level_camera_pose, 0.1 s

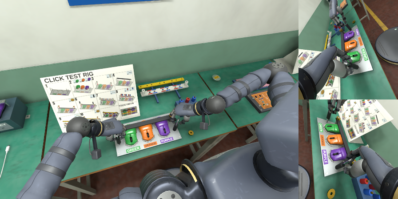R 174 650 360, -5 100 -1, -92 -4 40, 16, tips 14 30 124, 24 62 126, 6 60 125, -11 43 56, -22 42 51. L -117 641 265, -1 100 5, -86 1 -50, 17, tips 15 -30 125, 24 -61 125, 6 -62 125, -10 -43 56, -22 -42 51. Base. Camera 742, 4 79 61, 100 -5 0
R544663340495600499408496540016t500500500i500500500m500500500r500500500l500500500 L471660316499600505414501450017t500500500i500500500m500500500r500500500l500500500 B500500500

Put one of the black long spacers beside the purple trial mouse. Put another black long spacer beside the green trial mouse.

R547658350495600499407496537020t500497500i500504500m500505500r500499501l500499501 L471646316496600506425501434021t500504500i500496500m500497500
